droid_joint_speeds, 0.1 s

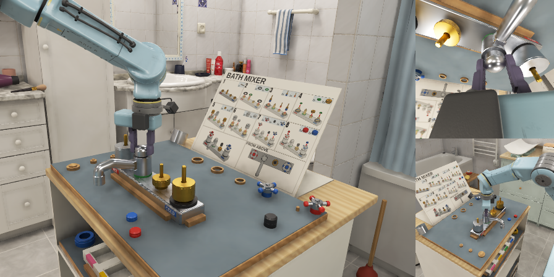R joints -40 37 -47 96 11 71 114, 573 86 916, 0 0 -100, -50 87 0, 32. Torso joints 421. Base. Camera 188 -541 1179, 64 70 -30, 75 -66 4

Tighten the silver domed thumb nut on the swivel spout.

[-0.37, 0.20, -0.62, 0.13, 0.37, 0.20, 1.59, 1.00, 0.000, 0.000, 0.000, 0.00]
